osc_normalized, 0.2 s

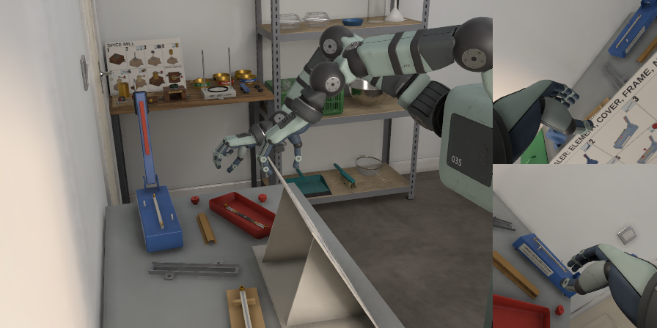R 541 -501 160, 50 -2 -87, 87 -6 50, 23, tips 12 22 105, 20 57 105, 6 57 105, -8 34 55. L 529 -89 315, -5 -2 -100, -98 19 4, 46, tips 13 -10 105, 18 -69 106, 3 -69 105, -10 -70 102. Base. Camera 928 917 755, -28 -88 -37, -95 32 -4

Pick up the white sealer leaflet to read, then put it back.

[0.000, 0.000, 0.000, 0.000, 0.000, 0.000, 0.43, 0.000, 0.000, 0.000, 0.000, 0.000, 0.000, 0.000, 0.000, 0.000, 0.000, 0.000, 0.000, -0.035, -0.004, -0.018, 0.035, 0.040, 0.037, -0.13, 0.000, 0.000, 0.000, 0.000, 0.000, 0.000, 0.000, 0.000, 0.000, 0.000, 0.000, 0.000, 0.000, 0.000, 0.000]
